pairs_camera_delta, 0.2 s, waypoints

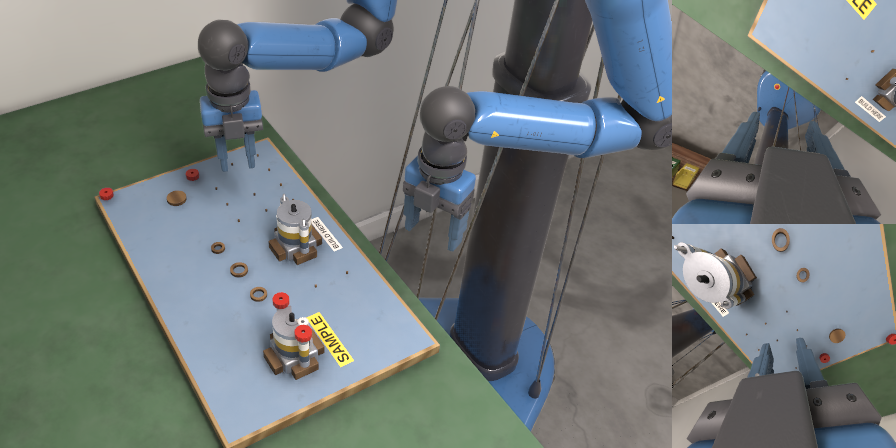R -169 -110 1351, 1 72 69, -98 13 -12, 35. L 153 10 1236, 0 72 70, -81 -41 42, 67. Base. Camera 1004, 0 -72 -70

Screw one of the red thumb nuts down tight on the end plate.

R: position x=-39 y=-20 z=+28 rotation rx=+0.5 ry=-0.7 rz=+0.0 | L: position x=+0 y=+0 z=+0 | base forward=+0 left=+0 turn_left=+0.0
